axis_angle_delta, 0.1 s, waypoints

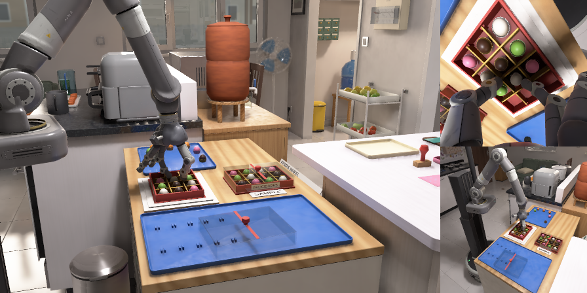R 498 -16 58, 4 -7 -100, -50 86 -8, 38, tips 0 -35 176, 30 125 157, 0 26 178, -30 125 157. Base. Camera -8 -1214 535, 47 83 -29, 87 -50 -1

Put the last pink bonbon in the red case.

position: 3.4 4.4 3.7; rotation: 0.05 -0.01 -1.00 11.1; gripper: 3.8; thumb: 0.0 0.3 0.0; index: 0.0 0.0 -0.1; middle: 0.0 0.4 0.0; ring: 0.0 0.0 -0.1
base: 0.1 0.0 0.0
